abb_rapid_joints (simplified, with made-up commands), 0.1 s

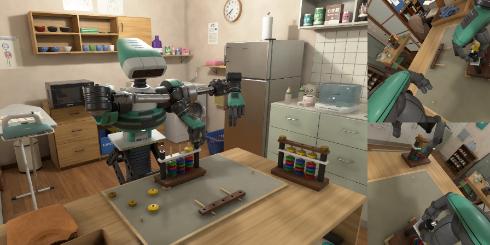R joints 117 23 -97 116 69 -69 75, 436 80 155, 0 1 -100, 90 43 0, 16, tips 14 29 124, 23 59 125, 6 62 125, -10 43 55, -22 42 50. L joints 114 79 -85 115 103 -69 -3, 476 255 229, 0 0 -100, -77 64 0, 54, tips 15 -12 125, 23 -81 126, 6 -81 126, -10 -40 66, -21 -39 59. Torso joints 208. Base. Camera 1298 -607 557, -78 56 -27, 59 81 -2
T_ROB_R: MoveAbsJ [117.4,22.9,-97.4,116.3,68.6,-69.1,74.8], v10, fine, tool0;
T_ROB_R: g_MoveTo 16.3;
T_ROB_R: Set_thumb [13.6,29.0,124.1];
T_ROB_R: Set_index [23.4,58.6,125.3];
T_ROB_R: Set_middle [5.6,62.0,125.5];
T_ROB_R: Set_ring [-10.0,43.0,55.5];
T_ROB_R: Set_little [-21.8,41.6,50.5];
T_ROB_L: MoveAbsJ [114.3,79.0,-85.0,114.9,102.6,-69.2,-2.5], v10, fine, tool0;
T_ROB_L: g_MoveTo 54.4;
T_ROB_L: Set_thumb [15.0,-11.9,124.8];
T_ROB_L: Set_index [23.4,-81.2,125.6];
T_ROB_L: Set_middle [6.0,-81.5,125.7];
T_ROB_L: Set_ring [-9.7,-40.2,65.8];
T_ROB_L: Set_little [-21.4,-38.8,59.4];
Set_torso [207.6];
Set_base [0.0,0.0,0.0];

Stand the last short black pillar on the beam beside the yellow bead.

T_ROB_R: MoveAbsJ [117.3,22.9,-97.5,116.2,68.4,-69.1,74.9], v10, fine, tool0;
T_ROB_R: g_MoveTo 1.4;
T_ROB_R: Set_thumb [13.6,34.0,123.1];
T_ROB_R: Set_index [23.4,56.6,124.3];
T_ROB_R: Set_middle [5.6,58.0,123.5];
T_ROB_R: Set_ring [-10.1,43.3,55.3];
T_ROB_R: Set_little [-21.1,40.8,51.2];
T_ROB_L: g_MoveTo 54.3;
T_ROB_L: Set_thumb [15.0,-12.0,124.8];
T_ROB_L: Set_index [23.4,-81.4,125.6];
T_ROB_L: Set_middle [6.0,-81.6,125.7];
T_ROB_L: Set_ring [-9.7,-40.2,66.0];
T_ROB_L: Set_little [-21.2,-38.9,59.5];
Set_base [0.1,0.0,0.0];
